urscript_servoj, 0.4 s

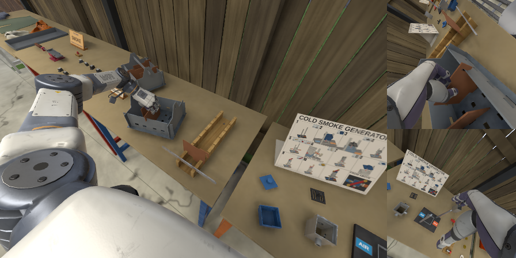R joints -43 80 89 118 93 -98 18, 363 -467 508, 0 0 -100, 100 0 0, 96, tips 15 -12 123, 21 106 124, 4 106 125, -13 107 122, -28 104 102. L joints 67 67 -95 45 146 -71 -131, 515 565 125, 27 1 -96, -10 100 -1, 0, tips 16 -40 125, 22 -53 125, 4 -52 125, -13 -49 122, -28 -49 109. Torso joints 810. Head 33 50. Camera 115 42 717, 54 35 -77, 54 -84 0
servoj([-0.7553, 1.3908, 1.5540, 2.0660, 1.6161, -1.7169, 0.3188]) # right
rq_move(0) # right
set_thumb([0.015, -0.012, 0.123]) # right
set_index([0.021, 0.106, 0.124]) # right
set_middle([0.004, 0.106, 0.125]) # right
set_ring([-0.013, 0.107, 0.122]) # right
set_little([-0.028, 0.104, 0.102]) # right
servoj([1.1609, 1.1638, -1.6576, 0.7826, 2.5528, -1.2368, -2.2861]) # left
rq_move(255) # left
set_thumb([0.016, -0.040, 0.125]) # left
set_index([0.022, -0.053, 0.125]) # left
set_middle([0.004, -0.052, 0.125]) # left
set_ring([-0.013, -0.049, 0.122]) # left
set_little([-0.028, -0.049, 0.109]) # left
set_torso([0.810])
set_head([0.5744, 0.8732])

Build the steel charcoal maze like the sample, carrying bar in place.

servoj([-0.7551, 1.3877, 1.5542, 2.0674, 1.6160, -1.7169, 0.3173]) # right
servoj([1.0950, 1.1490, -1.5713, 0.7590, 2.5180, -1.2420, -2.2925]) # left
set_thumb([0.016, -0.058, 0.118]) # left
set_index([0.021, -0.043, 0.121]) # left
set_middle([0.004, -0.047, 0.123]) # left
set_ring([-0.012, -0.047, 0.121]) # left
